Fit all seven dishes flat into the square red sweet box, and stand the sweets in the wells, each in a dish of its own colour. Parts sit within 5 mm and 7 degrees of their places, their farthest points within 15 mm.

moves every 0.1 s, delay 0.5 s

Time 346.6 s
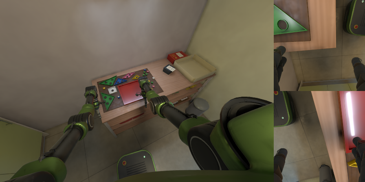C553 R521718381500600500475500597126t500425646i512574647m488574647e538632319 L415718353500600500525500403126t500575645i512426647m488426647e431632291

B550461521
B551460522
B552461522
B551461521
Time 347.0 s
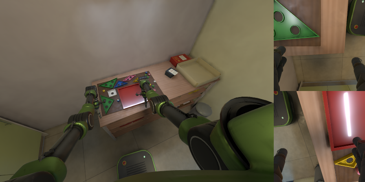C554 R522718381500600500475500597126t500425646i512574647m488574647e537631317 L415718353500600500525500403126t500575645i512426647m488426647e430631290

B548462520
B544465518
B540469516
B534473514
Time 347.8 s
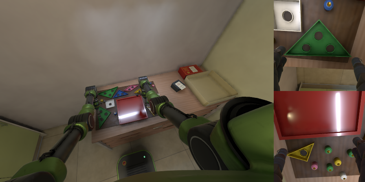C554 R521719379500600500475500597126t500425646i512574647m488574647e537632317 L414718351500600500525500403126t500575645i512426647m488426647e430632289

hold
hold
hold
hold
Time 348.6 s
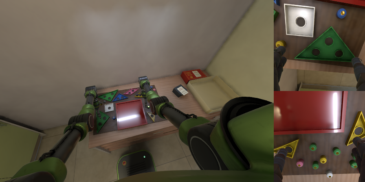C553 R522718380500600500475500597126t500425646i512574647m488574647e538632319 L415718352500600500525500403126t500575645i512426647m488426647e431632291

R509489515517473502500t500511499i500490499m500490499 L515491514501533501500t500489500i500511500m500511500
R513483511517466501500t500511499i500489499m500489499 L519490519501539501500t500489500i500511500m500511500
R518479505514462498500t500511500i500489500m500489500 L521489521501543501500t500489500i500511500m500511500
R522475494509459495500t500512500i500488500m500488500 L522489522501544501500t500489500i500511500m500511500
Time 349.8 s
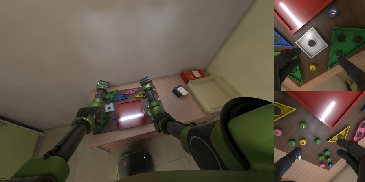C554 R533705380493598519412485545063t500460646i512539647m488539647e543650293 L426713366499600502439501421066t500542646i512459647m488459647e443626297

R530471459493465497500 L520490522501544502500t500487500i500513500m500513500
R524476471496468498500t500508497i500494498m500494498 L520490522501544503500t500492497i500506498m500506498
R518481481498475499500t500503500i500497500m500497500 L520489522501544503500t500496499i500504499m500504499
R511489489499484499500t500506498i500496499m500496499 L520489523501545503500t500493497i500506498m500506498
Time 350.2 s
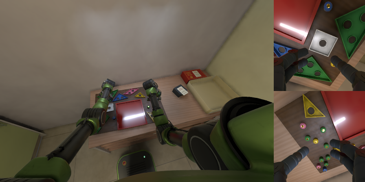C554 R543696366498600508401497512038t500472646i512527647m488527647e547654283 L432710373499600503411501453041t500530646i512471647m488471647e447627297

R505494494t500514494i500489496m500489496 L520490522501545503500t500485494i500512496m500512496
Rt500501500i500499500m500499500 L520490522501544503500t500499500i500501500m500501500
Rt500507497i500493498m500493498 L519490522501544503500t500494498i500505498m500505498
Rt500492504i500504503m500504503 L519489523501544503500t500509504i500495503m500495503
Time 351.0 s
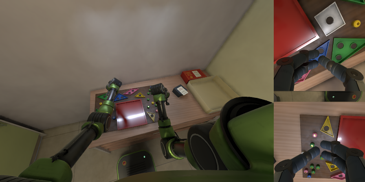C554 R554685352500600500406500466003t500491642i512511645m488511645e551658266 L446704389498600505415495552002t500509642i512490644m488490644e453632292

L511493513501527502500
L506496508501516501500
hold
hold
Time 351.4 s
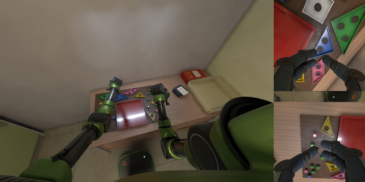C554 R554685352500600500406500467009t500487645i512513646m488513646e551658266 L452701396497600507448493585011t500515645i512487647m488487647e454632292

hold
hold
hold
hold
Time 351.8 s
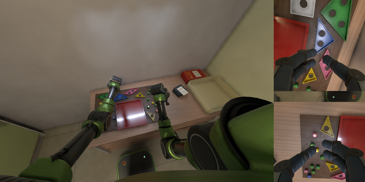C554 R554685352500600499406500467011t500485645i512514647m488514647e551658266 L455700400497600508470492595012t500515645i512486647m488486647e453630294

L499498497
R499499498 L499498496
L499498496
hold
R499499498
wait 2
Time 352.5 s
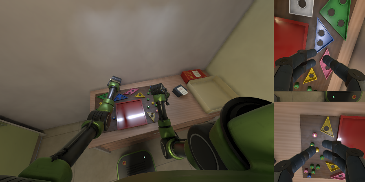C554 R554685352500600499406500467011t500485645i512514647m488514647e551658266 L455699400497600508470491595012t500515645i512486647m488486647e453630294

L500500498
R500503499e500504501 L500503498e500503502
R500510499e500511501 L500510498e500510502
R500519498e500520501 L499518498e500518502
R499527499e500525501 L499526499e500523502
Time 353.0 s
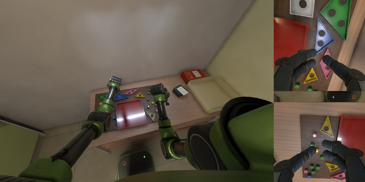C554 R554685352500600499406500467011t500485645i512514647m488514647e551658266 L455699400497600508470491595012t500515645i512486647m488486647e453631293

R499533499e500528499 L499533499e500525503
R499533499e500529500 L499533499e500525503
R500531499e500529500 L500531499e500526503
R500528499e500529501 L500528498e500527502
R500527498e500529501 L500527498e500527502
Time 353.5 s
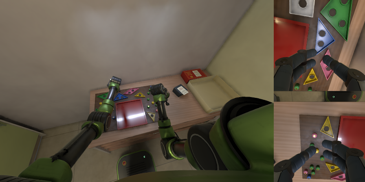C554 R554685352500600500406500467011t500485645i512514647m488514647e552659266 L455699400497600508470491595012t500515645i512486647m488486647e453632293

R500527498e500529501 L500527498e500527502
R499528499e500529501 L499529498e500527502
R499528499e500529502 L499528499e500527502
R499529499e500529502 L499528499e500527502
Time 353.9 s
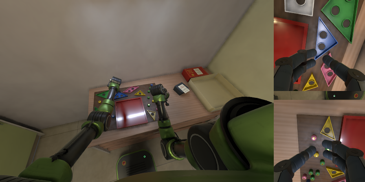C554 R554687352500600499406500467011t500485645i512514647m488514647e552659265 L455701400497600508470491595012t500515645i512486647m488486647e453632293

R500528499e500529501 L500527499e500527502
R500527499e500529501 L500527498e500527502
R500524499e500528502 L500524498e500528501
R500518499e499526504 L500519498e500526500
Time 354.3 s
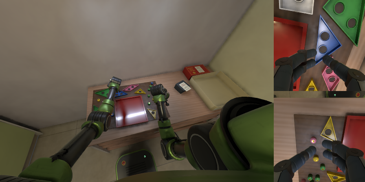C554 R554687352500600500406500467011t500485645i512514647m488514647e552658265 L455701400497600508470491595012t500515645i512486647m488486647e453631293

R499511499
hold
hold
hold
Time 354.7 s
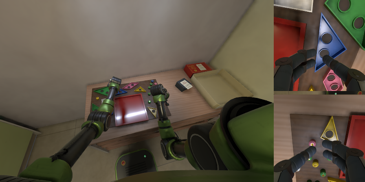C554 R554687352500600500406500467011t500485645i512514647m488514647e552659265 L455701400497600508470491595012t500515645i512486647m488486647e453632293

L498507499500501500500
L498514500500502500500
L497518500
R500499499 L498518500501502500500
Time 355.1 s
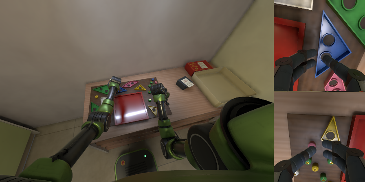C554 R554685352500600499406500467011t500485645i512514647m488514647e551658266 L455699400497600508470491595012t500515645i512486647m488486647e453631293

L499517499
L500515499
L500514499
L500513499
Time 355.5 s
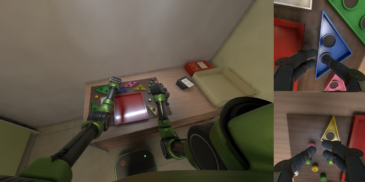C554 R554685352500600500406500467011t500485645i512514647m488514647e551658266 L454702400497600508471492595012t500515645i512486647m488486647e453630294

hold
L500505499
hold
L499500498
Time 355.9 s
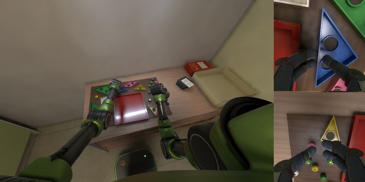C554 R554685352500600500406500467011t500485645i512514647m488514647e551658266 L454708400497600509472491596012t500515645i512486647m488486647e453629296

hold
hold
Lt500496500i500504500m500504500
Li500505500m500505500
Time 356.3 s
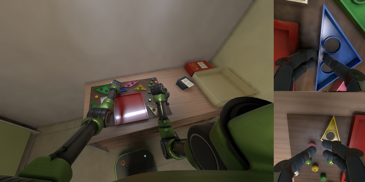C554 R554685352500600499406500467011t500485645i512514647m488514647e551658266 L454710400497600509472491596012t500515645i512486647m488486647e453627297

Lt500495500i500505500m500505500
Lt500495500i500505500m500505500
Lt500495500i500505500m500505500
Lt500499500i500501500m500501500
Lt500490495i500508496m500508496
Lt500480488i500516491m500515491
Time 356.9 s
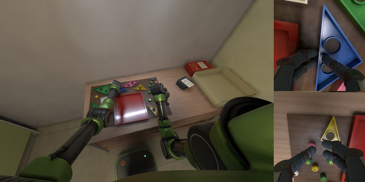C554 R554685352500600499406500467011t500485645i512514647m488514647e551658266 L454711400497600509473491596005t500512645i512489647m488489647e453627297

L500497499t500474483i500521488m500521488
L500487499i500520489m500520489
L500475498t500476485
L500457497500499500500
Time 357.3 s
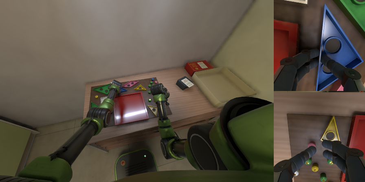C554 R554685352500600500406500467011t500485645i512514647m488514647e551658266 L454710400497600509473491596001t500510646i512492647m488492647e453627297

L501443496500497499500m500521489
L507444491500486498500
L513455484500474498500
L518472479500463497500
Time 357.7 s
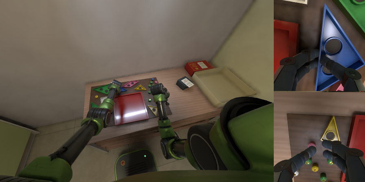C554 R554685352500600499406500467011t500485645i512514647m488514647e551658266 L454709400497600509473491596000t500507644i512493646m488493646e453627297

L520485477500457497500
L520494477500455497500
L521497477500454497500
L521499477500455497500
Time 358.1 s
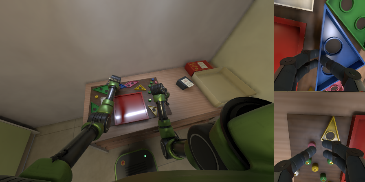C554 R554685352500600499406500467011t500485645i512514647m488514647e552658266 L456692398498600509462491592000t500507644i512493646m488493646e454633291

L521499476500455497500
L521499476500455497500
L520499476500455498500
L520499476500455498500
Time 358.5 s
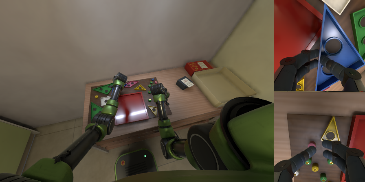C554 R554685352500600499406500467011t500485645i512514647m488514647e551658266 L461689392498600508428493569000t500507644i512493646m488493646e458633290

L520498477500455498500
L522499479501455496500
L523500484503456495500
L527502493507457492500
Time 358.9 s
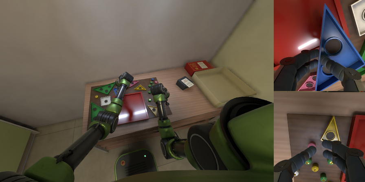C554 R554685352500600499406500467011t500485645i512514647m488514647e551658266 L468689385498600507404497527000t500507644i512493646m488493646e463630292

L530503502511459489500
L531503507514459487500
L530503508514459486500
L527502505512459486500t500477486i500521489
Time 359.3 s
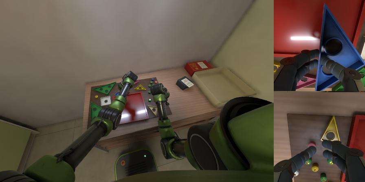C554 R554685352500600499406500467011t500485645i512514647m488514647e551658266 L475689378498600507402500479000t500507644i512493646m488493646e468626295

L525501501509458485500
L523500497507458485500
L521500493504457485500
L520499488501457486500
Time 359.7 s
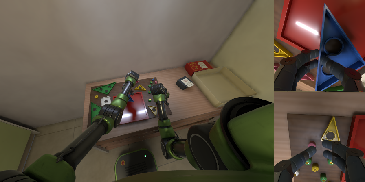C554 R554685352500600499406500467011t500485645i512514647m488514647e551658266 L486690380505598521426517435000t500507644i512493646m488493646e470622297

L518498484498457486500
L517497478495457487500
L516497473492457487500
L515497466489458489500
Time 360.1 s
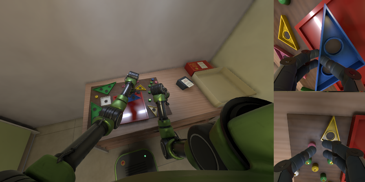C554 R554685352500600499406500467011t500485645i512514647m488514647e551658266 L493691381507595532460532414000t500507644i512493646m488493646e469624296

L514496459487458490500
L512496451484459493500
L510497444482459495500
L508501439481461498500
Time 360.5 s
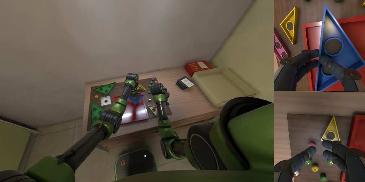C554 R554685352500600499406500467011t500485645i512514647m488514647e551658266 L499690376505594533508533406000t500507644i512493646m488493646e468629292

L506507439481464500500
L504515453486472501500
L503520471492480501500
L502517486
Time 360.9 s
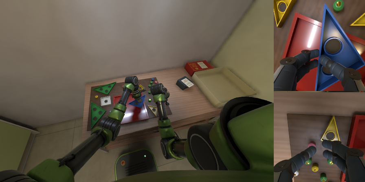C554 R554685352500600499406500467011t500485645i512514647m488514647e551658266 L504690363502598522552517416000t500507644i512493646m488493646e466636285

L501510495499495500500
hold
hold
hold
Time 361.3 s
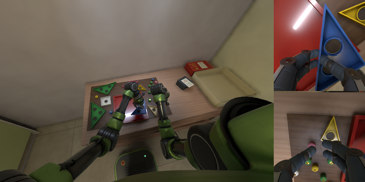C554 R554685352500600500406500467011t500485645i512514647m488514647e551658266 L506692346498600504579504439000t500507644i512493646m488493646e464644275

hold
hold
hold
L499499500
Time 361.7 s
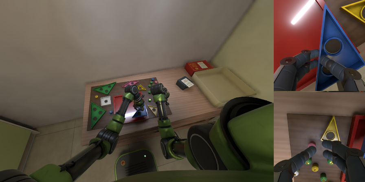C554 R554685352500600499406500467011t500485645i512514647m488514647e551658266 L506696344497600502583503445000t500507644i512493646m488493646e463646272

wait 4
L499506499500500499500t500478487i500521488
L498514500499499498500
L497521500499499497500
L496522501499499497500
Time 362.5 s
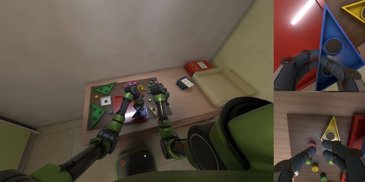C554 R554685352500600499406500467011t500485645i512514647m488514647e551658266 L506696344497600502583503444000t500507644i512493646m488493646e463646272

L497520500
L498516499
L499513499
L500510499
L502508498
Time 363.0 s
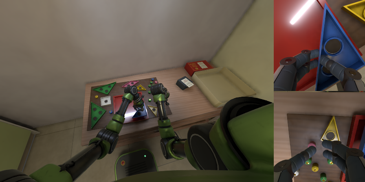C554 R554685352500600499406500467011t500485645i512514647m488514647e551658266 L506701345499600501584501445000t500507644i512493646m488493646e463646272

L503507497
L503505496
L503503496
hold
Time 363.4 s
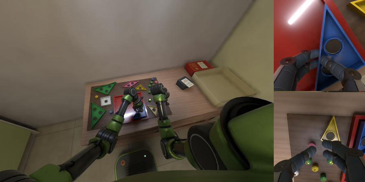C554 R554685352500600499406500467011t500485645i512514647m488514647e551658266 L505706345500600500584500445000t500507644i512493646m488493646e462646272

L501500498
hold
hold
L499500499t500488495i500511495m500511495
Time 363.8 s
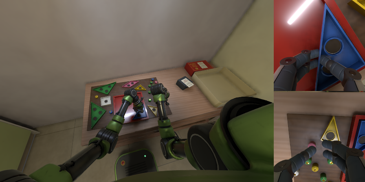C554 R554685352500600499406500467011t500485645i512514647m488514647e551658266 L506708344500600500584500445000t500507644i512493646m488493646e463646272

Lt500501500i500501500m500501500
Lt500502500i500499500m500499500
Lt500503500i500497500m500497500
Lt500503500i500496500m500496500
hold
Lt500503500i500498500m500498500
hold
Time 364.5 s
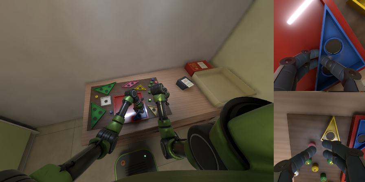C554 R554685352500600500406500467011t500485645i512514647m488514647e551658266 L507709344501600500584500445001t500509644i512491646m488491646e463646272

L500495499
L500485499t500503501
L496471501500498500500t500501501i500499500m500499500
L489457505500494500500t500501501
L475456513501487499500t500501501i500498500m500498500
L459466522503479499500
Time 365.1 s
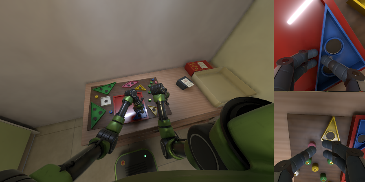C554 R554685352500600499406500467011t500485645i512514647m488514647e551658266 L507709344500600500584500445007t500512644i512488646m488488646e463646272

L445480529503472498500
L438491534504467497500t500501500
L435496535504465497500
L434499536504465497500
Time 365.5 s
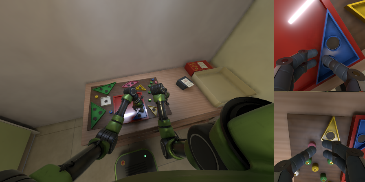C554 R554685352500600499406500467011t500485645i512514647m488514647e551658266 L505700345501600500586500448009t500513645i512488646m488487646e462646272

L435499536504465496500
L435499536504465496500
L435499536503465496500
L434499535503465495500
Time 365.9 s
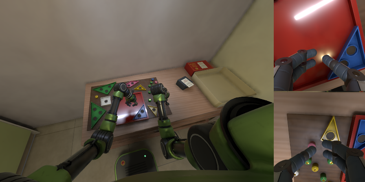C554 R554685352500600499406500467011t500485645i512514647m488514647e551658266 L489693354502600504597499475011t500515645i512486646m488486646e456647272

L434499535503465495500
L434499535503465494500
L435499536503465494500
L435499536503466494500
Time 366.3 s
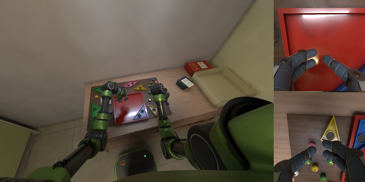C554 R554685352500600500406500467011t500485645i512514647m488514647e551658266 L466693368504599509598494518012t500515645i512486646m488486646e447647273

L435500536503466494500
L435501535503466493500
L436506535503466493500
L439512533503468493500
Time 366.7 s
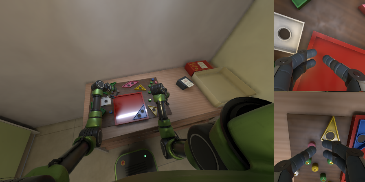C554 R554685352500600500406500467011t500485645i512514647m488514647e552658266 L446693379506599513584487553012t500515645i512486646m488486646e440644277

L450519527502473494500
L466523518501482496500
L481521509501490498500
hold
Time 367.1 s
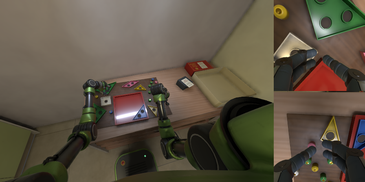C554 R554685352500600500406500467011t500485645i512514647m488514647e552658266 L426694391508598519557480579012t500515645i512486646m488486646e432639283

L498506499
hold
hold
hold
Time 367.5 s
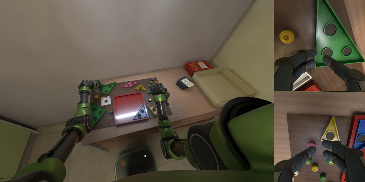C554 R554685352500600500406500467011t500485645i512514647m488514647e552658266 L413700398509597521537477590012t500515645i512486646m488486646e428633288

hold
hold
L501499499
hold
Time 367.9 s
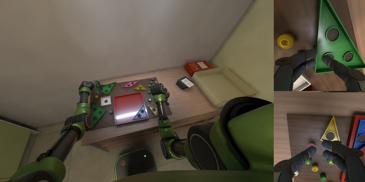C554 R554685352500600500406500467011t500485645i512514647m488514647e552658266 L412702399509597522535476591012t500515645i512486646m488486646e427632290

hold
L502503499500499500500
L502509499
L502515499
L501518499
L501517499
L501514498
L500508498
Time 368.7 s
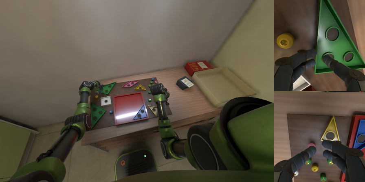C554 R554685352500600500406500467011t500485645i512514647m488514647e552658266 L412704399509597522534476591012t500515645i512486646m488486646e427632290

hold
hold
hold
hold
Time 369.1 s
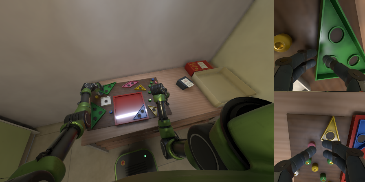C554 R554685352500600500406500467011t500485645i512514647m488514647e552658266 L413709399509597522534476591012t500515645i512486646m488486646e426629293

Lt500496500i500504500m500504500
R500500499500499500500
R500500499500498500500 Lt500496500i500504500m500504500
Lt500496500i500505500m500504500
R500499499500498500500 Lt500496500i500505500m500504500
R500499499500498500500 Lt500496500i500499500m500505500
